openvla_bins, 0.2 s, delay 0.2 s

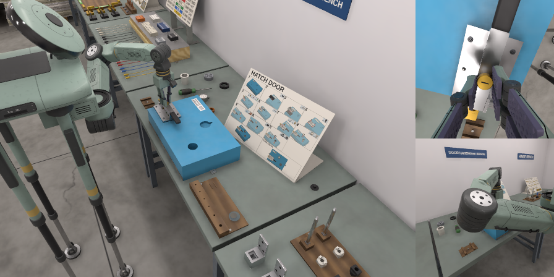R -198 -180 1518, 1 75 67, -74 45 -50, 19. Base. Camera 1042, 0 -74 -67

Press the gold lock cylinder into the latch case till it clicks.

128 129 130 128 128 128 21 128 128 128
